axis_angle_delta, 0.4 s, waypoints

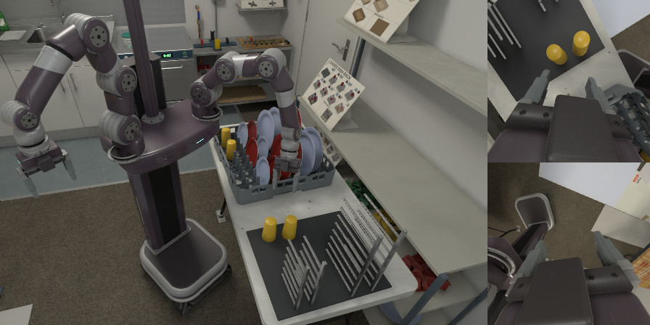R 127 -444 445, 0 -1 -100, 0 -100 1, 94. L 470 232 201, 27 -36 -89, -93 -33 -15, 72. Base. Camera 955 -538 1083, -52 56 -65, 72 70 3

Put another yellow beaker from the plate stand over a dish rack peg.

right position: 0.1 -0.1 0.0
left position: 2.9 -9.4 -5.9; rotation: 0.26 0.43 -0.86 22.7
base: 0.0 0.0 0.0
